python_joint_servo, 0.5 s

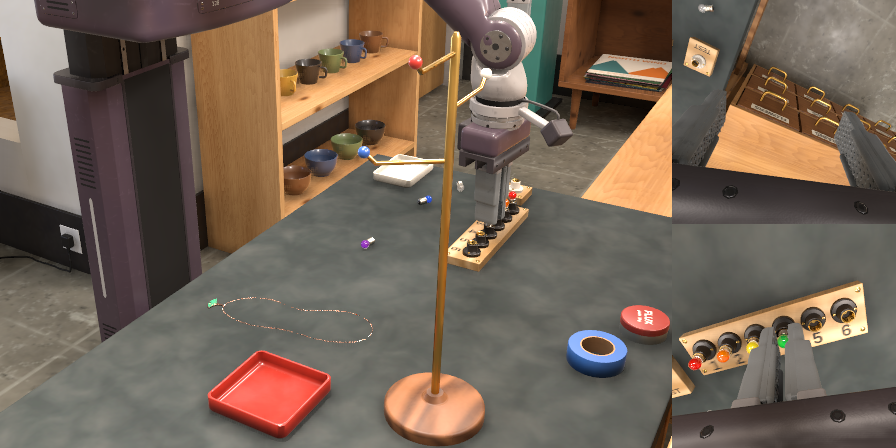R joints -6 78 6 45 0 51 -167, 611 -134 49, 0 0 -100, -12 -99 0, 10. L joints -5 37 19 78 1 46 20, 528 150 202, 0 -1 -100, -28 96 -1, 94. Torso joints 779. Camera 945 -1073 526, -46 76 -45, 86 51 -1
right.servo_j([-0.098, 1.368, 0.101, 0.778, 0.003, 0.887, -2.922])
right.gripper.move(0.010)
left.servo_j([-0.079, 0.649, 0.326, 1.360, 0.014, 0.802, 0.350])
left.gripper.move(0.094)
torso.move(0.779)

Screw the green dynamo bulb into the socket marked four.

right.servo_j([-0.099, 1.373, 0.101, 0.767, 0.000, 0.896, -2.144])
right.gripper.move(0.009)
